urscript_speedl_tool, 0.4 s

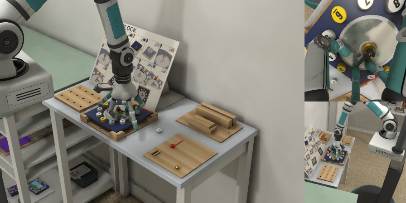R -117 887 1455, 0 100 0, 76 0 66, 40, tips 0 -29 133, 113 -37 129, 17 24 132, -14 22 131, -113 -37 129. Base. Camera 923, -1 49 87, 100 1 0

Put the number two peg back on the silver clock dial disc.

speedl(in_tool([0.001, -0.001, -0.080, 0.00, 0.00, 0.00]), a=5)
rq_move(188)
set_thumb([0.000, 0.000, 0.000])
set_index([0.000, 0.000, 0.000])
set_middle([0.000, 0.000, 0.000])
set_ring([-0.008, 0.003, 0.004])
set_little([0.000, 0.000, 0.000])
set_base([0.000, 0.000, 0.000])
